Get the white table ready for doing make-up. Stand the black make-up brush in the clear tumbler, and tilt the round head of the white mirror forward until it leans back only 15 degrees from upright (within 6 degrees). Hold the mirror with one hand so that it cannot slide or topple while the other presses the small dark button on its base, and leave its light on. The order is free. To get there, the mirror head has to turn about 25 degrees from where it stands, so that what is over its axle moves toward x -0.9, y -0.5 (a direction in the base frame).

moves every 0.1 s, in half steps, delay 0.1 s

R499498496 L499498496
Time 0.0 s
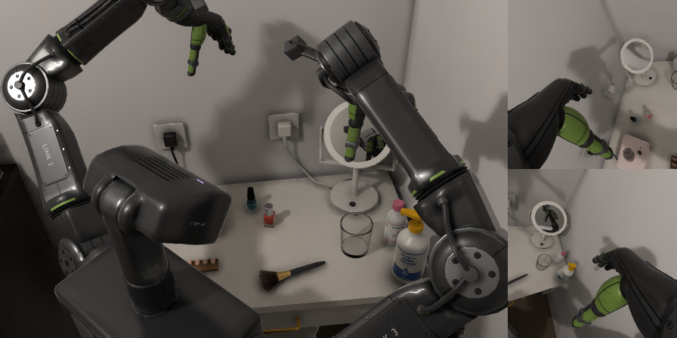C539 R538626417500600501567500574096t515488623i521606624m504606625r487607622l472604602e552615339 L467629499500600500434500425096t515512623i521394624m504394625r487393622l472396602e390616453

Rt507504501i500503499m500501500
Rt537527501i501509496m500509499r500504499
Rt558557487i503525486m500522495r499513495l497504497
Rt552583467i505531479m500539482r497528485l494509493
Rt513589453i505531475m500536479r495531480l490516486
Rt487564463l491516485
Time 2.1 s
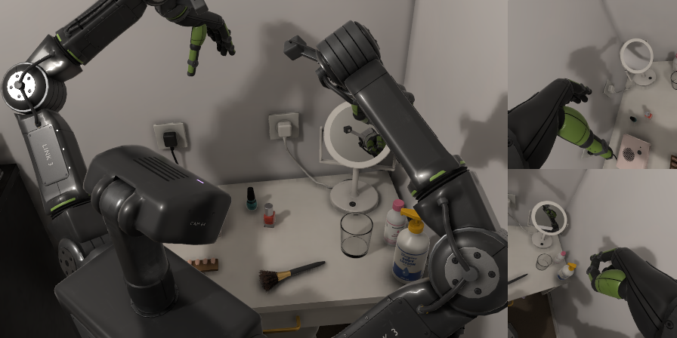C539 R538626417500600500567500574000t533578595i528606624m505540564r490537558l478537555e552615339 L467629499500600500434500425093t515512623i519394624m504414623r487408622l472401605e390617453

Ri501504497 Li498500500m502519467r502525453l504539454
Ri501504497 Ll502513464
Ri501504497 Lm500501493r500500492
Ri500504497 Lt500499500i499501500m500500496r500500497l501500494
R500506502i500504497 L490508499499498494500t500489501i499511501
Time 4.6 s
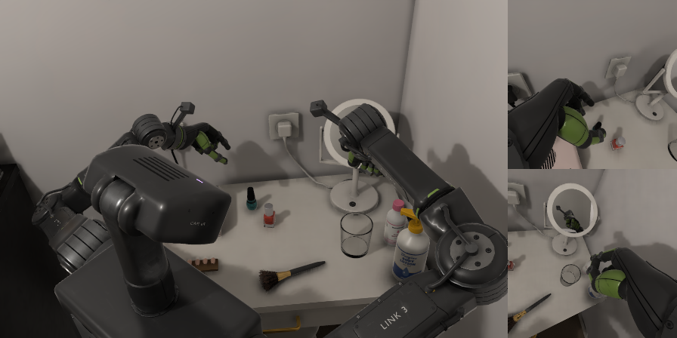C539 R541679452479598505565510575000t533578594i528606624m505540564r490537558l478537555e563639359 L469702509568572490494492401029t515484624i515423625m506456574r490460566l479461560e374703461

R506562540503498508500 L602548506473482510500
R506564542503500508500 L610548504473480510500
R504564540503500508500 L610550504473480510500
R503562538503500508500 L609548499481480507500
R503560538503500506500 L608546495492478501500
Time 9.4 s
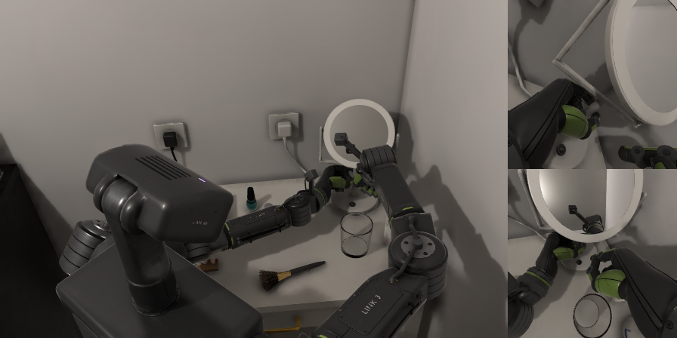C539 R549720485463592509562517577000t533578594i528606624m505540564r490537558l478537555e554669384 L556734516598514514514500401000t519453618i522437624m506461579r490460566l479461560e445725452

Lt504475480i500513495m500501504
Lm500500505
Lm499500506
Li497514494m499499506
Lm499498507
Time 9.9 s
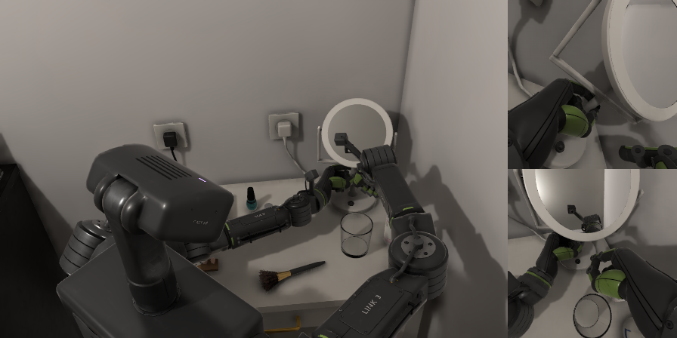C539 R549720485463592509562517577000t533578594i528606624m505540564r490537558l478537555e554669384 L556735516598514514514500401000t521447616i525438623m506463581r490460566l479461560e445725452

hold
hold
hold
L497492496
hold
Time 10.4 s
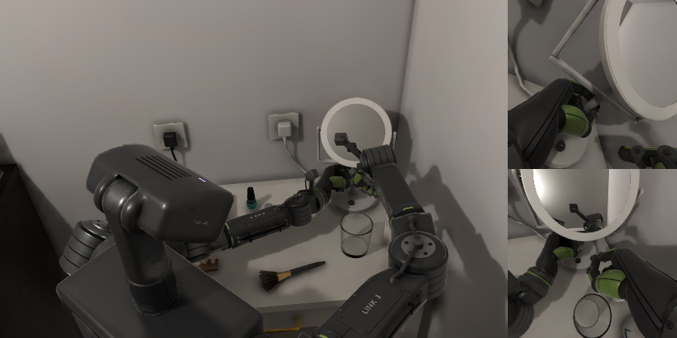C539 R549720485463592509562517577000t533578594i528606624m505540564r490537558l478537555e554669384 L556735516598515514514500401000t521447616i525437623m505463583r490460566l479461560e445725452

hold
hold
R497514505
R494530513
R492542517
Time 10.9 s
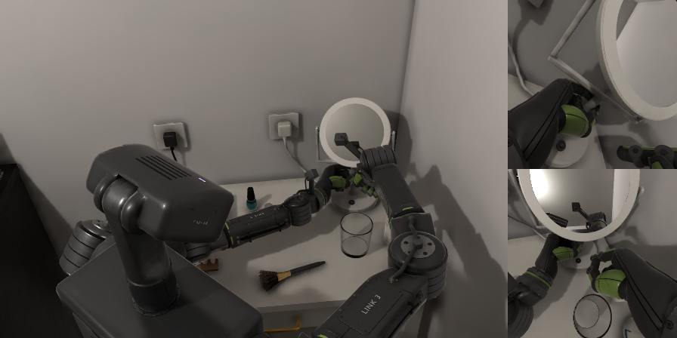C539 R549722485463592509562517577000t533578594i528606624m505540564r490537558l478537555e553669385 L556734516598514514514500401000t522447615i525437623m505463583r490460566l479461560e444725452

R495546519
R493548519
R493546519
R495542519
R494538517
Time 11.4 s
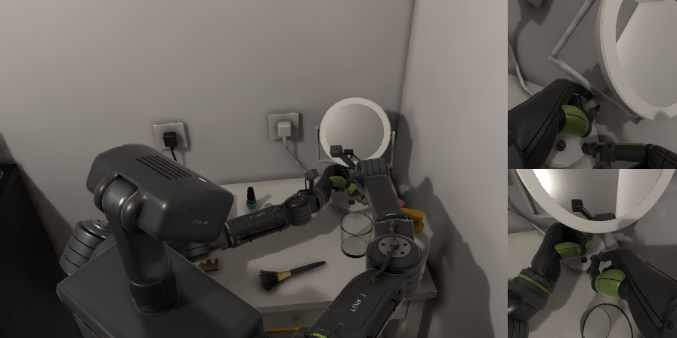C539 R547735491462592509562518577000t533578594i528606624m505540564r490537558l478537555e545678391 L556734516598514514514500401000t522447615i525437623m505463583r490460566l479461560e445725452

R496530513
R497520507
R498508500
hold
R499498496
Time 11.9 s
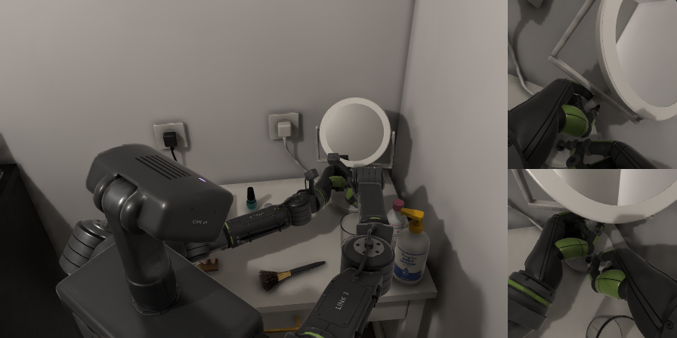C539 R546742495463592509562518577000t533578594i528606624m505540564r490537558l478537555e536683396 L556734516598514514514500401000t522447615i525437623m505463583r490460566l479461560e444725452

hold
hold
hold
hold
R497496492
hold
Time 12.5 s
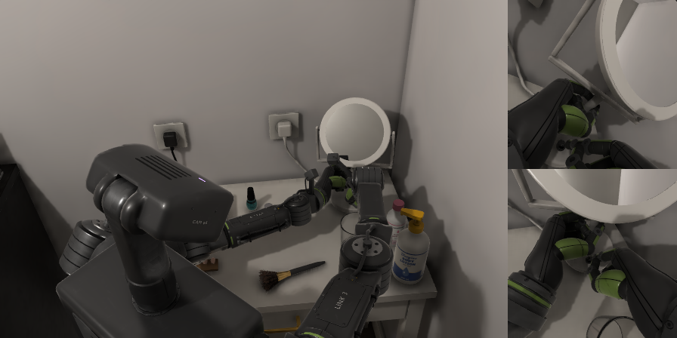C539 R546743495463592509562517577000t533578594i528606624m505540564r490537558l478537555e536683397 L556734516598515514514500401000t522447615i525437623m505463583r490460566l479461560e444725452

hold
R497496494
hold
hold
R497498496
R493500497
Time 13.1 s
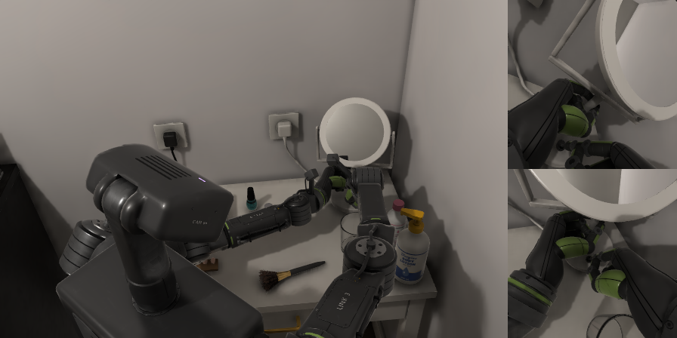C539 R546743495463592509562517577000t533578594i528606624m505540564r490537558l478537555e537683396 L556734516598515514514500401000t522447615i525437623m505463583r490460566l479461560e444725452

R492504497
R492506497
R492506497
R493506497
R495506497
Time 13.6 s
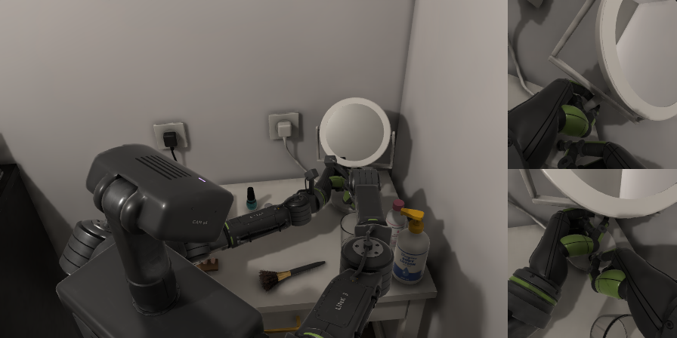C539 R545744495463592509562517577000t533578594i528606624m505540564r490537558l478537555e536684396 L556734516598515514514500401000t522447615i525437623m505463583r490460566l479461560e445725452

R497508496i501504497
R497510494i501504497
R497512494i501504496
R497516492
R497496492i499504495 L500498498500500500500
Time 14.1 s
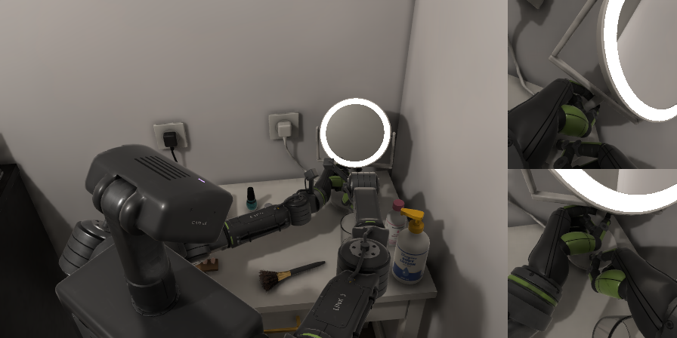C539 R545746496463592511562516577000t533578594i530608623m505540564r490537558l478537555e535685397 L556734516598515514514500401000t521447615i525437623m505463584r490460566l479461560e445725452

Ri497503497
R499496494i498504497
R497498494i499500501
R497496494500500500500
Ri499497503
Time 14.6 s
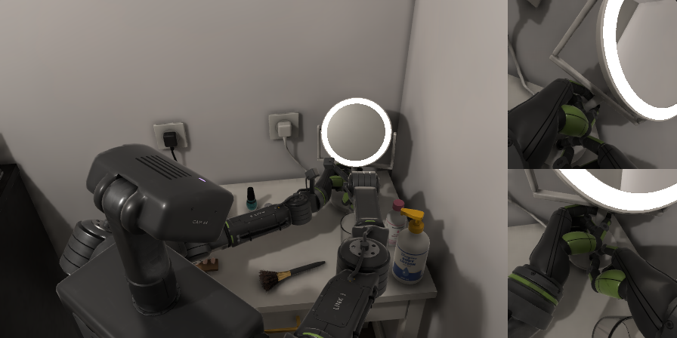C539 R545746496463592510562517577000t533578594i529613618m505540564r490537558l478537555e534685397 L556734516598516514514500401000t522447615i525437623m505463584r490460566l479461560e445724452

R501482490i499496502
R508460483502498498500i499496502
R516440473505496491500i500498501
R519432461508496485500
R518430453511496480500i501501500
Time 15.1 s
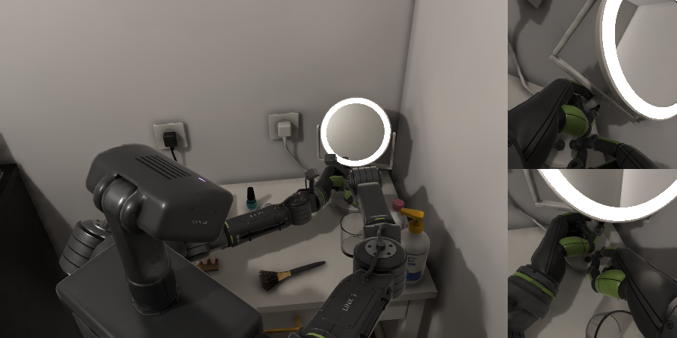C539 R546739493466593511561513578000t533578594i528609621m505540564r490537558l478537555e543680392 L556734516598516514514500401000t522447615i525437623m505463584r490460566l479461560e445724452

R509424450519496479500
R495418452525498480500
R475428467531500488500
R460442488534502495500
R458456500532502499500
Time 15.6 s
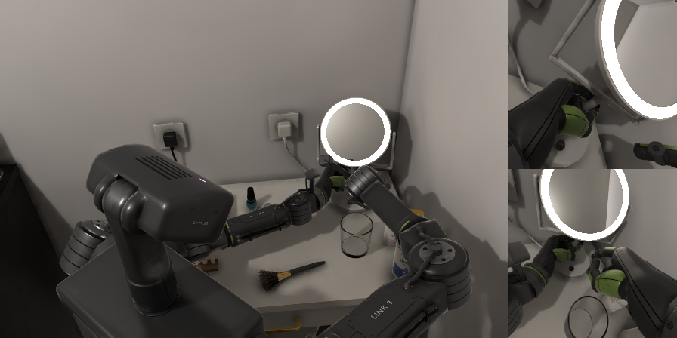C539 R548719483483594530561486578000t533578594i529610621m505540564r490537558l478537555e560665375 L556734516598516514514500401000t522447615i525437623m505463584r490460566l479461560e445724452

R463466509529502502500
R477486522521502503500
R490504532512502502500
R497510525
hold
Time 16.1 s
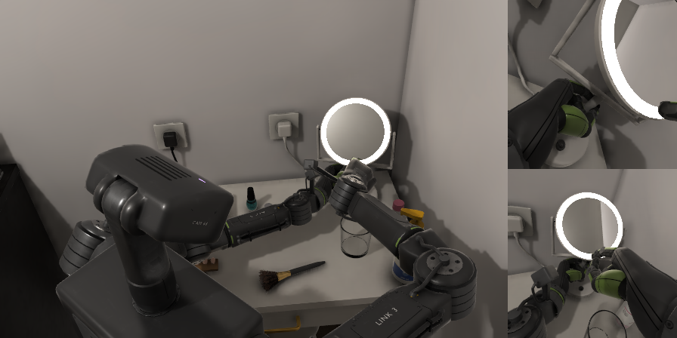C539 R541713488484585550563469572000t533578594i529610621m505540564r490537558l478537555e561669375 L556734516598515514514500401000t522447615i525437623m505463584r490460566l479461560e445724452

hold
hold
hold
hold
R500498500
R500498502
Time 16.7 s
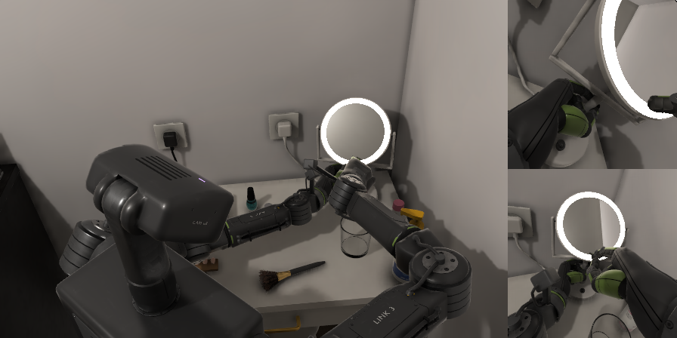C539 R541713489483585551563469572000t533578594i529610621m505540564r490537558l478537555e560670376 L556734516598516514514500401000t522447615i525437623m505463584r490460566l479461560e445724452

hold
hold
hold
R499504504500504498500 L497502496
R500512512502506498500 L497506496
R500514516502506500500 L496506499
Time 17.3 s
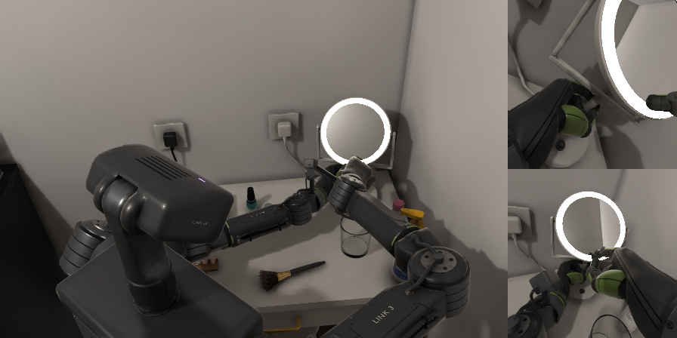C539 R541714490484585551563469571000t533578594i529610621m505540564r490537558l478537555e560670377 L556734516598515514514500401000t522447615i525437623m505463584r490460566l479461560e445725452

R502514516500506500500 L496504499m502501504
R502514514
R504520516 Lm502501504
R507522519 Lm501499505
R507520519 Lm500498507
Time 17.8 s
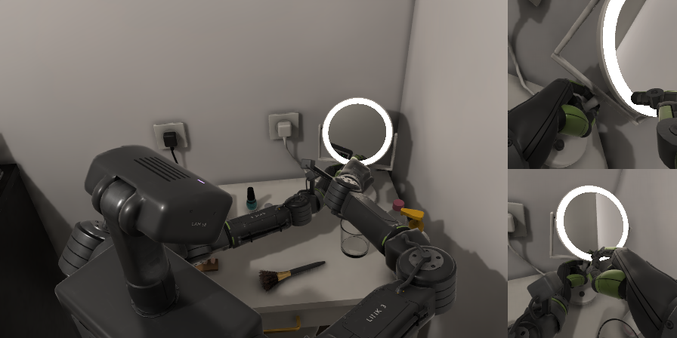C539 R542717494487584553566467568000t533578594i529609621m505540564r490537558l478537555e557674381 L556735516598516514514500401000t522446615i525436623m507465583r490460566l479461560e446724452

R507518519 Lm499497508
R507518519i499501500
R507516517
R506512515
R503508510i499504499
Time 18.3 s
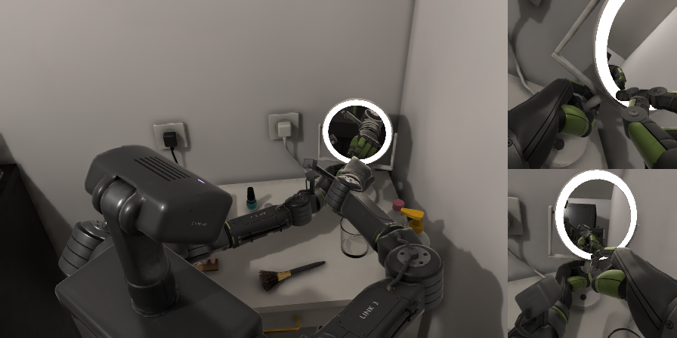C539 R544721500487584553566467568000t533578594i529607622m505540564r490537558l478537555e553676384 L556735516598516514514500401000t522446615i526435623m507465584r490460566l479461560e446724452

Ri499505498
R499500490
R495496479i499506498
R492490471i500503499 Lm499499506
R490488471i501499500 Lm498498507
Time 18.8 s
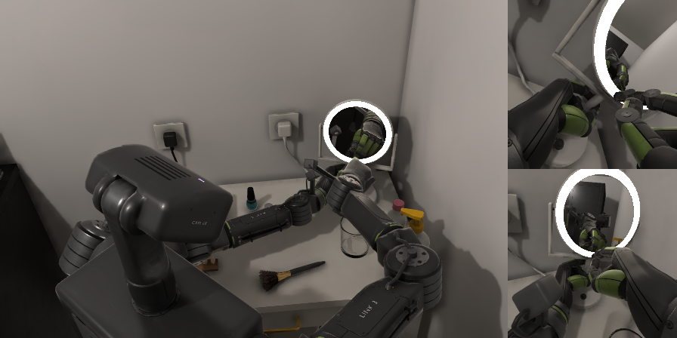C539 R544722499487584552566468568000t533578594i528611621m505540564r490537558l478537555e553676384 L556735516598516514514500401000t522446615i526436623m507465584r490460566l479461560e446725452

R493492481 Lm498497508
Lm499495509
Lm500494510
hold
R498496498
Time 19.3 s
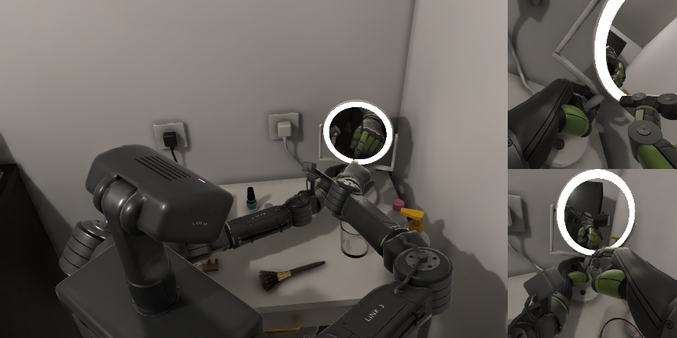C539 R542720495487585552566469568000t533578594i529610621m505540564r490537558l478537555e556675381 L556735516598516514514500401000t523446615i526435623m505465585r490460566l479461560e446725452

L494500499
hold
Lt501481485i497514495m501499503
R503484492 Lt500492494i498506498m500499502
R508466483498500500500 Lt500501500i500499500m500499500
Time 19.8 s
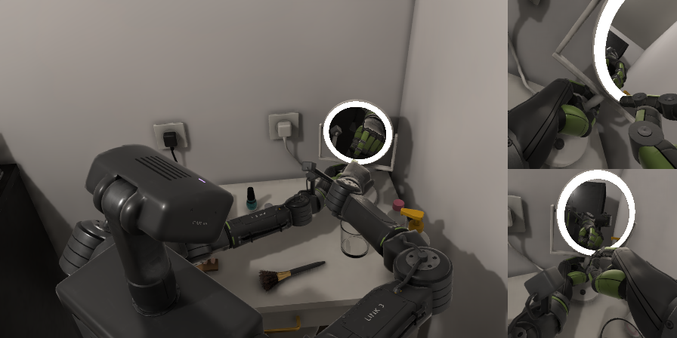C539 R542720495487585552566469569000t533578594i529610621m505540564r490537558l478537555e556675381 L556735516598516514514500401000t523446615i526435623m506466585r490460566l479461560e445725452

R512444474496500499500 L494500499t500502500i501497500
R515428465496500499500 L494498499t500504500i502496501
R518414459496500499500 L494496501t497521506i499491502m500496497
R522406454494502499500 L496494503t494531507i493487502m501495493
R523400452492500499500 L498492500t493528507i491490501m501494492
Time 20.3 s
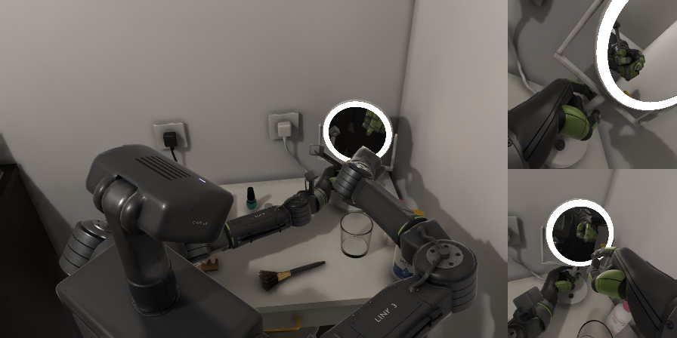C539 R547702487488586549566470569000t533578594i529610621m505540564r490537558l478537555e561664374 L556735516598515514514500401000t522458619i527428625m505463583r490460566l479461560e445725452

R523398452492500497500 L498492500t495515503i491498500m501497497
R524400454493500497500 L486490500500492500500t497504502i495505500m500497497
R522406456494500499500 L471490496500484502500i497506500
R518414459494500499500 L465486483500480512500t499500501i498504500m500498497
R515422464494500499500 L467480468498482527500
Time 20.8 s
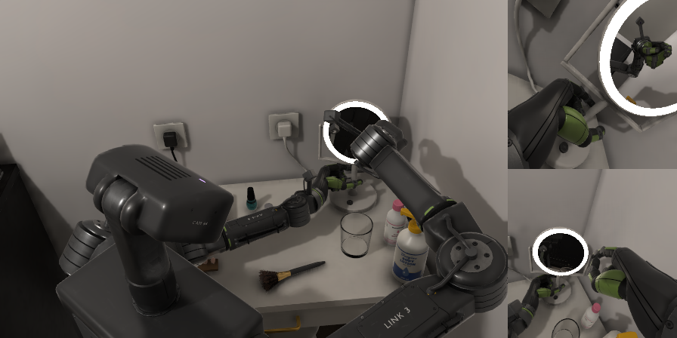C539 R553676474489589543566474571000t533578594i529610621m505540564r490537558l478537555e564648363 L552734517596517522522500403023t515479624i516426625m506457575r490460566l479461560e443726451

R516434469496502499500 L480478448496492545500
R512444474496502499500 L497476434496502559500
R509456480 L506470432507514562500
R508468485 L510468440518526556500
R505480491 L508466458530536542500
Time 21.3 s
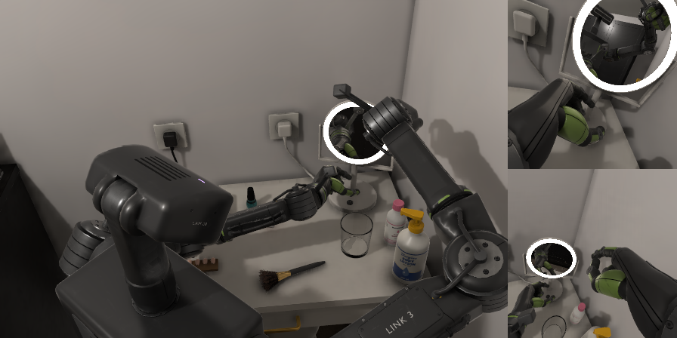C539 R556661467490591540566476571000t533578594i529610621m505540564r490537558l478537555e564640357 L549729502579556523519514403023t515480625i515426625m506457574r490460566l479461560e441723456

R499490496 L509466478538544527500
L508466489543548518500e464466542
L507466491542550514500e462458544
L506468489542550514500e463454540
L504470485544550514500e467450537
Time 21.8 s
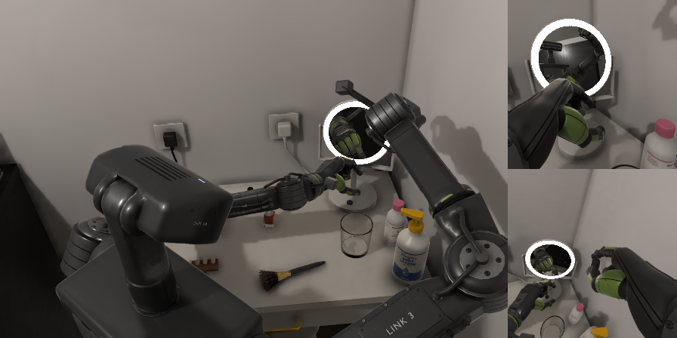C539 R557659466490591540566476571000t533578594i529610621m505540564r490537558l478537555e564639356 L551721497573567515473548417023t515480625i515426625m506457574r490460566l479461560e434714466

L495476480545548516500
L486482476543548516500
L480490471542548514500
L471496464544548514500
L460504457544548514500
